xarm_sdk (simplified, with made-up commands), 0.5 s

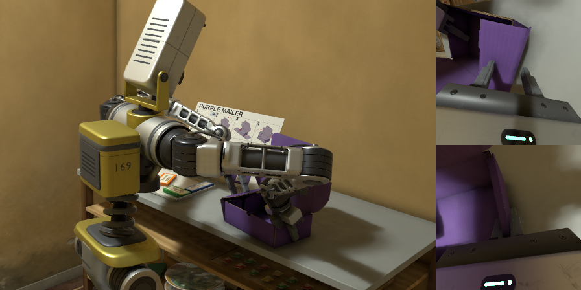R 459 -171 23, 49 4 -87, 7 -100 -1, 9. L 438 80 85, 4 -57 -82, -6 82 -57, 55. Base. Camera -667 -1367 768, 55 79 -28, 83 -56 5
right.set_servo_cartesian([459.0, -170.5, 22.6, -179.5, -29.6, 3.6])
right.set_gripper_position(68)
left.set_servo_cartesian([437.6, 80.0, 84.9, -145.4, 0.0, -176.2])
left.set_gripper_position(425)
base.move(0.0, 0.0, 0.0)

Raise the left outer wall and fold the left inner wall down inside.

right.set_servo_cartesian([459.5, -170.1, 20.5, -178.8, -30.0, 2.9])
right.set_gripper_position(0)
left.set_servo_cartesian([440.2, 50.5, 60.0, -158.1, 6.7, -176.0])
left.set_gripper_position(280)
base.move(0.0, 0.1, 0.0)
